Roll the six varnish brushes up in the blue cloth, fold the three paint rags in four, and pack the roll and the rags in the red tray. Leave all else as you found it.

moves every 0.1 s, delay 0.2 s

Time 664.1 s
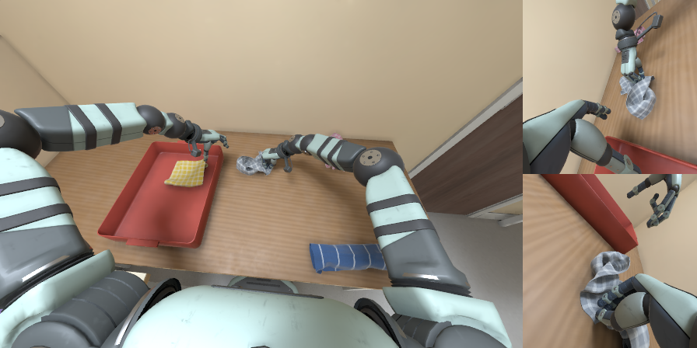C555 R508655368496600502408495539000t513530605i520542606m506542606r492534555e562573303 L457624361500600499432499427081t512510603i520411604m506412605r491467556e405541292 E505555

Rt500507499
R500502498t500508499
hold
R500503498t500507499i499498500m500499499
Rt501512495i498495498m499495497r500500499
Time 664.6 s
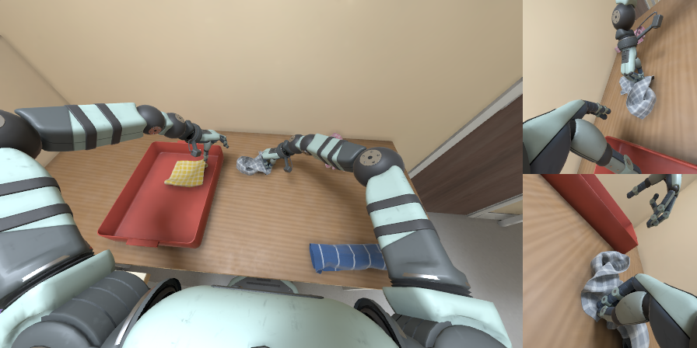C555 R508655368496600502408495539000t512533605i520539605m506538606r492534555e562573303 L457624361500600499432499427081t512510603i520411604m506412605r491467556e405541292 E505555

Rt502520492i496491496m498492495r500500497
R500502498t502524490i496489495m498490494
Ri496489495
R500502498t502523490r500500498
Rr500500498
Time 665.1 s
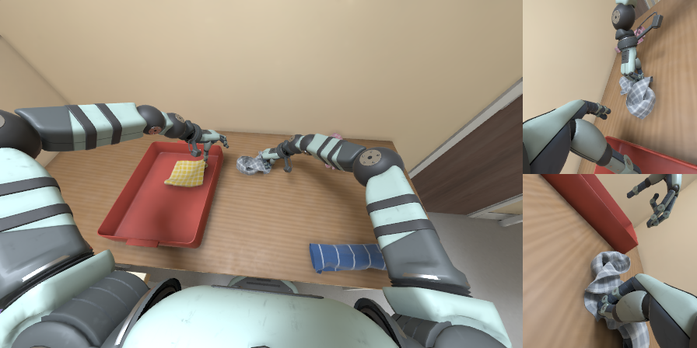C555 R508655368496600502408495539000t513536605i518540605m506537605r492534553e562573303 L457624361500600499432499427081t512510603i520411604m506412605r491467556e405541292 E505555

Rr500500498
R500502499r500500498
R499503499r500500498
Rr500500498
R499502498r500501498
hold
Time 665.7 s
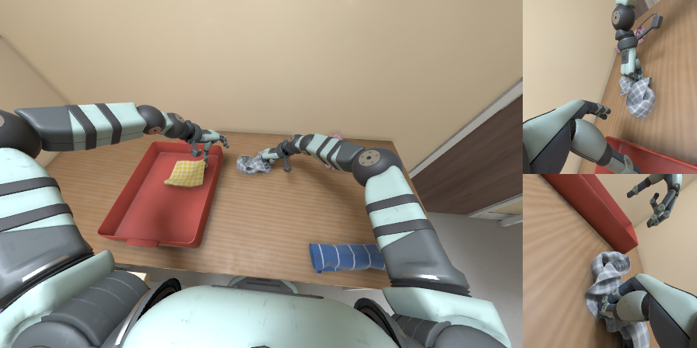C555 R508655368496600502408495539000t512537605i519540605m505536605r492534549e562573303 L457624361500600499432499427081t512510603i520411604m506412605r491467556e405541292 E505555

hold
R499503498r500501499
hold
R499502498
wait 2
R500503498
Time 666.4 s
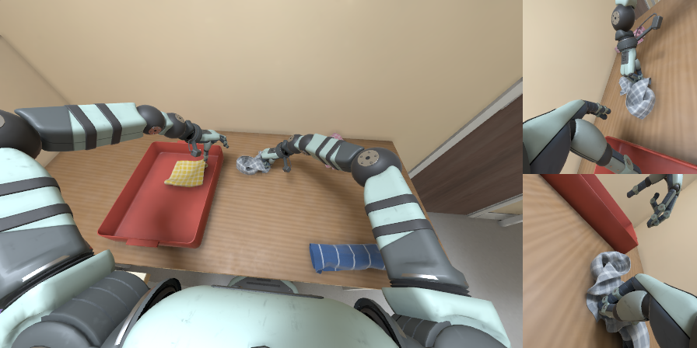C555 R507655368496600502408495539000t512537605i519540605m505536605r492536547e561573303 L457624361500600499432499427081t512510603i520411604m506412605r491467556e405541292 E505555

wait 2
R501496498
R502492496
R502487496
R502484496499500500500
R502483495499503500500
